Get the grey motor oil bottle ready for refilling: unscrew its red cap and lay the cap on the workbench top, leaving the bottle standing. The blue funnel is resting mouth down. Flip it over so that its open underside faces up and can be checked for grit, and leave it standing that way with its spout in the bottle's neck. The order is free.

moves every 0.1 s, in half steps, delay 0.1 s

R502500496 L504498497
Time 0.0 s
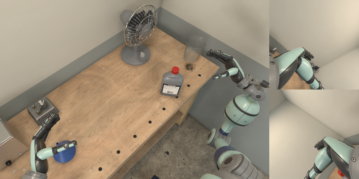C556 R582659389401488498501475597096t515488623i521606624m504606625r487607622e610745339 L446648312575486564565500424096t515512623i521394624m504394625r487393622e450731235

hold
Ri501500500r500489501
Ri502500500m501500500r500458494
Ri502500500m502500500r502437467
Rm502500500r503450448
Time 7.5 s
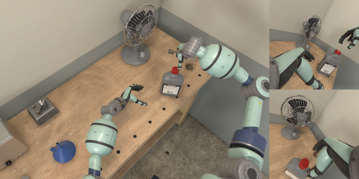C556 R555690422500600500510500600070t515504624i524589626m506590625r490540566e628668362 L512719389584553515518500402086t515503624i521403625m504402625r488402622e467702274

R499512497t500502500i500499500m500498500
R497528496500498500500t500505500i500496500m500495500
R496544494t500505500
R496552494t500505500i500496500m500495500
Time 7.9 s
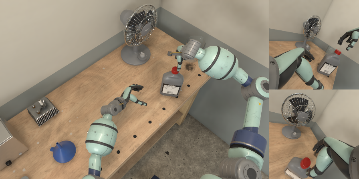C556 R555694422500600500509500600064t515507624i524587626m506586625r490540566e629669362 L512719389584553515518500402086t515503624i521403625m504402625r488402622e467702274

R498546495t500504500i500496500m500495500
R499538497t500504500i500495500
R502530496t500504500i500498500
R502524496t500514499i499494500m500494499r500500498
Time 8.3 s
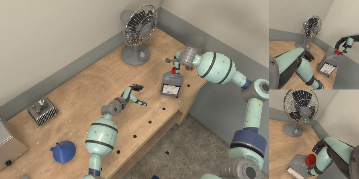C556 R554703421500600500509500600054t515512624i524581626m506581625r490540566e630672362 L512719389584553515518500402086t515503624i521403625m504402625r488402622e467702274

R504512497t499500500i500499500m500499500r501500500
Rt500497500r500500501
R501498498r500500501
Rt500502500i500498500m500498500
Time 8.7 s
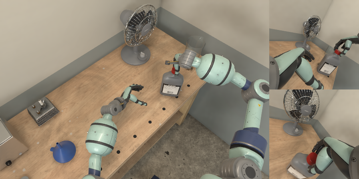C556 R554706421500600500509500600050t515515624i524580626m506579625r490540566e631673362 L512719389584553515518500402086t515503624i521403625m504402625r488402622e467702274

Rt500507500i500494500m500494500
Rt500510500i500491500m500491500
Rt500511500i500489500m500490500
Rt500502500i500498500m500499500
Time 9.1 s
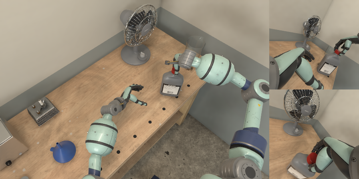C556 R554706421500600500509500600036t515521624i524573626m506572625r490540566e630673362 L512719389584553515518500402086t515503624i521403625m504402625r488402622e467702274

Rt501511497i499496498m500497498r500500498
Rt502523493i499491497m500492496r500500497
Rt503529490i498486496m500488495r500500497
R504498497502498501500t502527491r500500497
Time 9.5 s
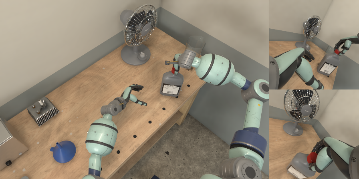C556 R554706421500600500509500600032t515524624i524572625m506571624r490540564e630673362 L512719389584553515518500402086t515503624i521403625m504402625r488402622e467702274

Rt502528491i498483496m500486496r500500497
R502498496500500500500r500500497
Rr500500497
Rr500501497
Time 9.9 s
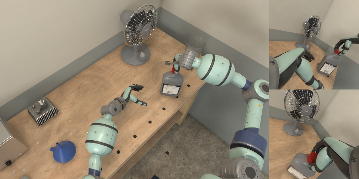C556 R554706421500600500508500600031t515524624i524571625m506570625r490540560e631673362 L512719389584553515518500402086t515503624i521403625m504402625r488402622e467702274

R503496499
R503488499
R502478496r500501498
R497470492502498501500
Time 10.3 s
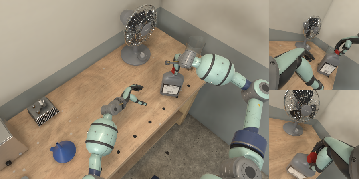C556 R554706421500600500508500600031t515524624i524571625m506570625r490541558e631673362 L512719389584553515518500402086t515503624i521403625m504402625r488402622e467702274

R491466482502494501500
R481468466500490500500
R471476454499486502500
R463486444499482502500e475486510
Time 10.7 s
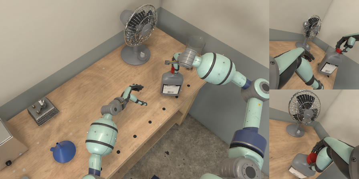C556 R551701417500600500503500600031t515525624i524571625m506570625r490542556e630672362 L512719389584553515518500402086t515503624i521403625m504402625r488402622e467702274

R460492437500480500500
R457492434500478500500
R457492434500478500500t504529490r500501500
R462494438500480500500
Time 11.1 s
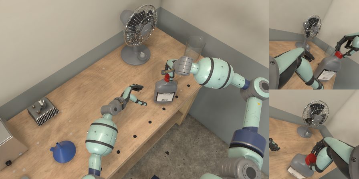C556 R542701405500600500488500599031t514524624i525571625m506570625r490542556e629670362 L512719389584553515518500402086t515503624i521403625m504402625r488402622e467702274

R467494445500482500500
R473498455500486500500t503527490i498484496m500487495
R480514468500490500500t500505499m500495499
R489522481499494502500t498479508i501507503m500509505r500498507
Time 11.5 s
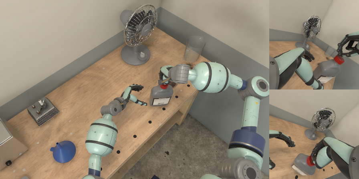C556 R535700394500600501477499597000t517550616i523558622m506556620r490543556e626670364 L512719388584553515518500402086t515503624i521403625m504402625r488402622e467702274

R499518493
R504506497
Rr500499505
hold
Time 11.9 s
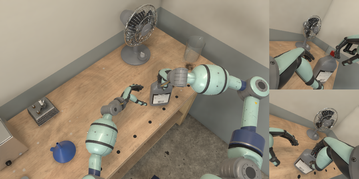C556 R534703393499600501475499597020t515529624i523565625m506565625r490541563e626671364 L512719389584553515518500402086t515503624i521403625m504402625r488402622e467702274

R501494498
R503482499
R504466502500502500500t500498500i500503500m500504500
R509452513500506500500t500494500i500506500m500507500
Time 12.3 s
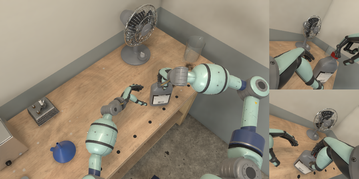C556 R534701393500600500475500597022t515528624i524565625m506565625r490540566e625670364 L512719389584553515518500402086t515503624i521403625m504402625r488402622e467702274

R513450527500512500500t500491500i500509500m500509500
R520464541500518500500t500489500i500510500m500510500
R521480547500520500500t500489500i500511500m500510500
R519490539500516500500t500489500i500511500m500510500
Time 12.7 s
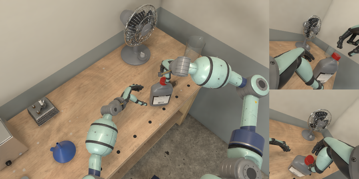C556 R537693400500600500485500599043t515518624i524576625m506576625r490540566e624668364 L512719388584553515518500402086t515503624i521403625m504402625r488402622e467702274

R513494522500510500500t500490500i500510500m500509500
R507496508
hold
hold
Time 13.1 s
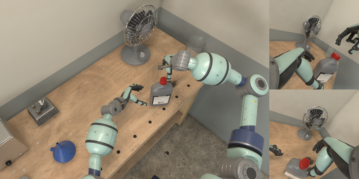C556 R539692405500600500491500600065t515507624i524587625m506587625r490540566e623668364 L512719389584553515518500402086t515503624i521403625m504402625r488402622e467702274

hold
R498516495500498500500
R493532492500496500500t500503500i500498500m500498500
R493542492500496500500t500506500i500495500m500495500
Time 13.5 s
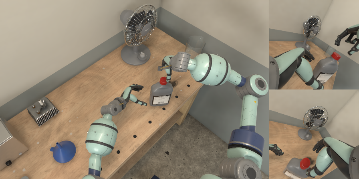C556 R538694404500600500490500599066t515507624i524587625m506587625r490540566e623668364 L512719389584553515518500402086t515503624i521403625m504402625r488402622e467702274

R495542493500496500500t500506500i500495500
R499544493t500501500i500499500m500499500
R502540496t500508500i500496500m500496500r500500499e486508506
R504534497t500501500i500498500m500499500r500501500e481502506
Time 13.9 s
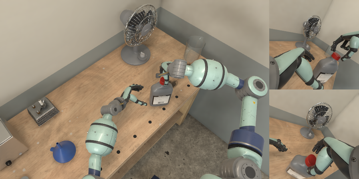C556 R537704403500600500488500599056t515512624i524583625m506583625r490540566e624671364 L512719389584553515518500402086t515503624i521403625m504402625r488402622e467702274

R502526496t500505500i500497500m500497500
R502514496t500498500i500499500m500499500r500500501
hold
hold
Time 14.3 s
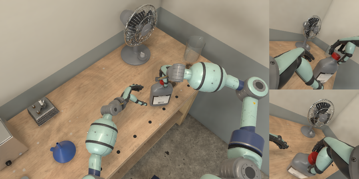C556 R537708403500600500488500599051t515514624i523580625m506580625r490540567e625672364 L512719389584553515518500402086t515503624i521403625m504402625r488402622e467702274

Rt500502500i500498500m500498500
Rt500506500i500495500m500495500
Rt500509500i500492500m500492500
Rt500510500i500490500m500490500
Rt500511500i500489500m500489500
Rt500499500i500495500
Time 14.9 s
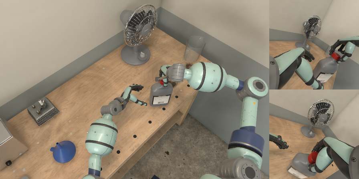C556 R537708403500600500488500599036t515521625i524572625m506572625r490540567e625672364 L512719389584553515518500402086t515503624i521403625m504402625r488402622e467702274

R503500499t501511497i499496499m500497498r500500498
Rt502524493i499491497m500493496r500500497
R502498496t503534489i498488496m500489495r500500497
R502492496t503530490i498487496m500488495r500500497
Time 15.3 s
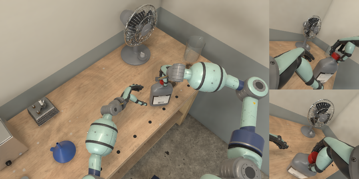C556 R537709403500600500488500599032t515522624i524570626m506569625r490540565e625672364 L512719389584553515518500402086t515503624i521403625m504402625r488402622e467702274

R501484498t503531489i498484495m499485494r500500497
R501476498i498483495r500500497
R502472496r500500497
R503478495r500500497
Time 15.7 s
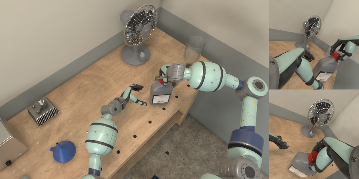C556 R537707404500600500488501599030t516524624i524570625m506569625r490540561e625672364 L512720389584553515518500402086t515503624i521403625m504402625r488402622e467702274

R503482495
Rr500501498
hold
hold
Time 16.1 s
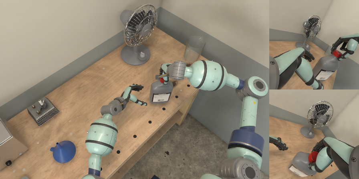C556 R537705403500600500488500599030t516524624i524570625m505569625r490541558e625671364 L512719389584553515518500402086t515503624i521403625m504402625r488402622e467702274

Rr500501499
hold
hold
Rt502530490r500501499
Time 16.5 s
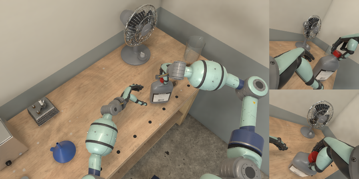C556 R537705404500600500488500599030t516524624i524570625m505569625r490542557e625671364 L512719389584553515518500402086t515503624i521403625m504402625r488402622e467702274

hold
hold
hold
hold
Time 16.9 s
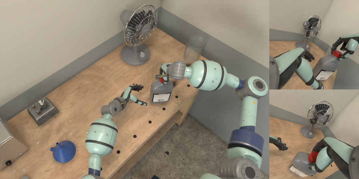C556 R537705404500600500488500599030t515524624i524570625m505569625r490543556e625671364 L512719389584553515518500402086t515503624i521403625m504402625r488402622e467702274

R500492487500496500500
R496492478500494500500
R492492467500492500500
R488492461498490499500
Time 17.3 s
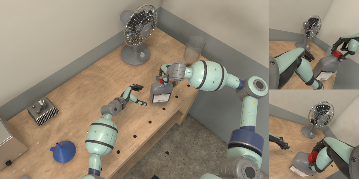C556 R536705402500600499486501599030t515524624i524569625m505569625r490543556e625671364 L512719389584553515518500402086t515503624i521403625m504402625r488402622e467702274

R488494461497490501500
R490496466499492502500
R496500476499494502500
R499502484
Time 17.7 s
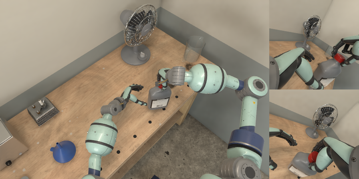C556 R534706395500600498479502598030t515524624i524569625m505569625r490543556e624671364 L512719389584553515518500402086t515503624i521403625m504402625r488402622e467702274

R502506492
R503506495
R502502496
R502500496t501524493i498488497m501489497
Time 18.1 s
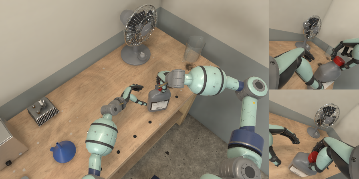C556 R533708393500600498478502597030t515524624i524569625m505568625r490543556e625672364 L512719389584553515518500402086t515503624i521403625m504402625r488402622e467702274

Rt500508498i499496499m500496499
Rt500499500i500501500m499500500
Rm499501500
Rt501500500i500501500m500501500
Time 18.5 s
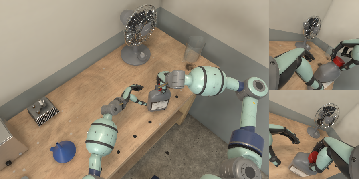C556 R533708393500600498478502597033t515522624i523570625m505569625r490543556e625672364 L512719389584553515518500402086t515503624i521403625m504402625r488402622e467702274

Rt501500500i500501500m501501500
Rt501498500i500503500m500503500
Rt500493500i500506500m501507500r500499503
Rt500491500i500509500m501511499r500499505
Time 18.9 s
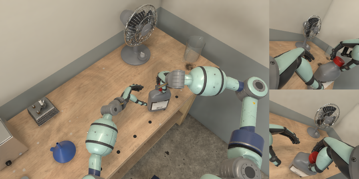C556 R533709393500600498478502597036t515521624i524573625m505572625r490543556e625672364 L512719389584553515518500402086t515503624i521403625m504402625r488402622e467702274

Rt500492500i500509500m502513499r500499505
Rm501510499r500499506
R502498496t500498500i500502500m500501500r500499505
R502496496i500499500m500496501r500499504
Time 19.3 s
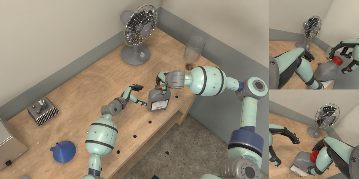C556 R533709393500600498478502597058t515512624i524583625m507586625r490541562e625672364 L512719389584553515518500402086t515503624i521403625m504402625r488402622e467702274

R502484496503502499500i500499500
R502470496504504500500
R502476496
hold
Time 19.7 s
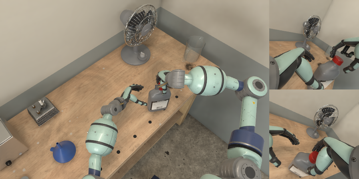C556 R533706393500600500479500598056t515511624i524582625m507583626r490540566e624671364 L512719389584553515518500402086t515503624i521403625m504402625r488402622e467702274

R503498499
R503498499
L504498496
R502500501 L517502497500496500500e519496512
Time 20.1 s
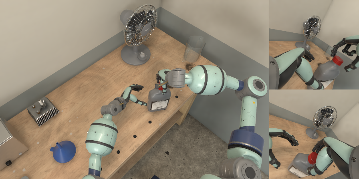C556 R533705393500600500479500598056t515511624i524582625m507582626r490540566e624671364 L512719389584553515518500402086t515503624i521403625m504402625r488402622e467702274

R504500504 L530510502502494501500t500498500i500502500m500502500r500502500e520490514
R505500507 L540512505501494503500t500495500i500505500m500505500r500505500e525488517
R505502507t500501500i500498500m500498500 L548516506i500505500m500505500r500505500e534490522
Rt500502500i500499500 L553514506500496500500t500495500i500505500m500505500r500505500e538496523
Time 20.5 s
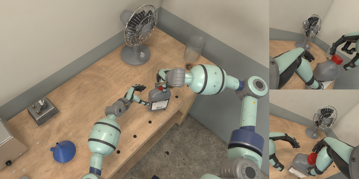C556 R533705394500600500479500598056t515511624i524582625m507582626r490540566e624671364 L517722390583553518521500402081t515501624i521405625m504405625r488404622e468700275

Rt500513499i500494500m500494499r500500499 L549514505i500502500m500501500r500504500e538496523
Rt500502500i500498500m500498500r500500501 L539510502t500487500i500507500m500504500
Rt500508499i500495499m500495499r500500499 L531506500t500499500i500501500m500501500
Rt500496500i500501500m500502500r500500501 L518504496t500491500i500506500m500504500
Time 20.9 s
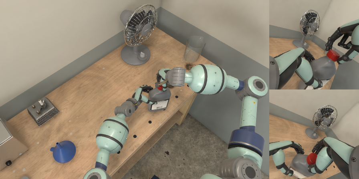C556 R533705395500600500479500598044t515519624i524578625m507578625r490540565e624671364 L526725393583553519522500402069t515494625i521411625m504409625r488410621e472697278

Rt500496500m500502500 L510498494t500505500i500498500m500501500
hold
Rt500502500i500498500m500498500 Lt500500499i500502500m500502500r500502500
Rt500507500i500494500m500494500 Lt500493500i500507500m500505500r500505500
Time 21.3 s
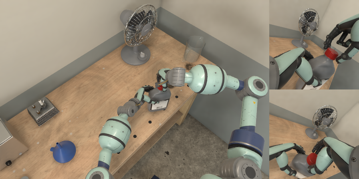C556 R533705395500600500479500598049t515515624i524579625m507579625r490540566e624671364 L528726393583553519522500403066t515493625i521412625m504411625r488410622e474697279

Rt500510500i500491500m500491500 Lt500489500i500511500m500508500r500508500
Rt500510500i500490500m500490500 Lt500495500i500501500m500510500r500510500
Rt500502500i500499500m500499500 Lt500497500i500498500m500505500r500505500
Rt501513497i499496498m499497498r500500498 Lt500495500i500504500m500500499r500504500
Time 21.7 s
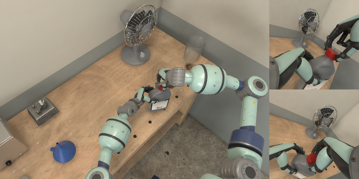C556 R533705395500600500479500598034t515522625i524571626m507571625r490540566e624671364 L528726393583553519522500403054t515486625i521417626m504418626r488418622e474697279

Rt502525492i499490497m499492496r500500497 Lt501482497i500511499m500503499
Rt503529490i498487496m499488495r500500497 Lt502471493i500518497m500508498
Rt503527491i498486497r500500497 Lt502470492i500518497m500510498r500505499
Rt503528491i498483496m500485496r500500497 Lt502470492i499521497m500512498
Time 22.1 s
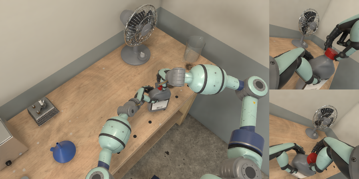C556 R533705395500600500479500598031t515525624i524571625m506571624r490540564e624671364 L528726393583553519522500403051t516484624i521418625m504417625r488420622e474697279

Rr500500497
Rr500500497
hold
R503498499500494500500t503530490m500487495r500501497
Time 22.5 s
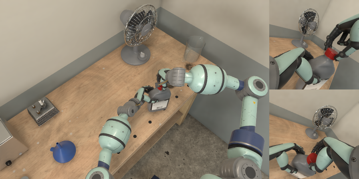C556 R533705395500600500479500598031t515524624i524570625m506570625r490541560e624671364 L528726393583553519522500402050t515484624i521418625m504418625r487421621e474697279

R501498498500462500500
R502498496500426500500
R502498496499408502500r500501499
R502498496499406502500t496529490 Lt501469492i500519497
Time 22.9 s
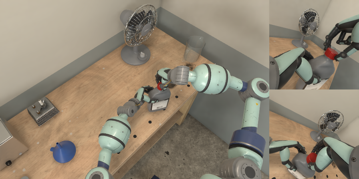C556 R533705395501600500455500589031t520524624i523571625m505569625r490542557e629673362 L528726393583553519523500403050t516484624i520419625m504419625r487422621e474697279

R500498496499408502500t490529489i499482495m501490496r499501499 Lt501470493i500517498m501508499
R498498495499410502500t486528489 Lt500471493i500515498
R498498495499412502500t485529489e473498513 L505496494499502502500t500472494r500502500
R502498496499414502500t494529490i498484496 Lt500474494i500514498m500507499
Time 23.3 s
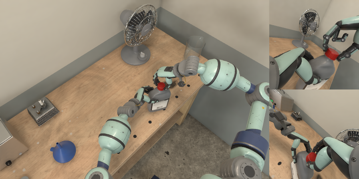C556 R534705395501600500410500544031t519524624i524571625m505569625r489543556e635675359 L528726393583553520523500403051t516485625i521419625m504419625r487423621e473697279

R502496496500412500500t502530490i498486496m500487495 Li500515498
R501496498500408500500 Lt500473494i500516498m500508499
R501496498499420502500t503518495i499492498m500491497 Lt500470493i500517498m500509499r501503500
R501496498499452502500t500503500i499499500m500498500 Li500518497
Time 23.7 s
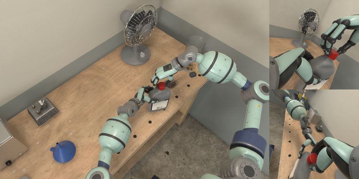C556 R533705395500600500402500482031t511524624i525569625m506571625r489543556e629675362 L528726393583553519523500403051t516485624i521419625m504419625r487422621e474697279

Rt499500500i500501500m500501500 Lm501510498
Rt498500500 Lr500504500
Ri500501500m500501500
R502498496t499500499m500501500
